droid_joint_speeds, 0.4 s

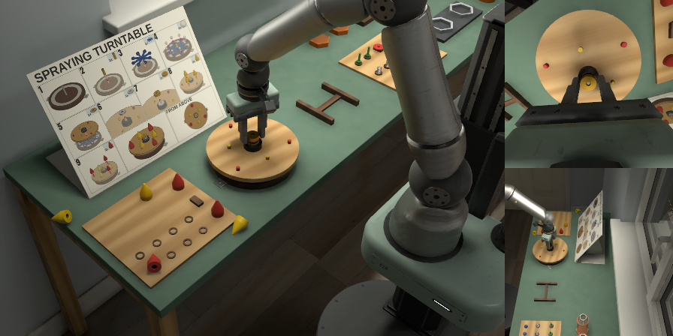R joints 67 17 -15 117 6 46 -157, 114 -425 81, 0 0 -100, 95 -33 0, 36. Torso joints 356. Camera 882 282 978, -53 -49 -69, -68 73 1

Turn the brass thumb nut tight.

[-0.05, 0.00, -0.06, 0.00, 0.02, 0.00, 0.24, 0.78, 0.000]
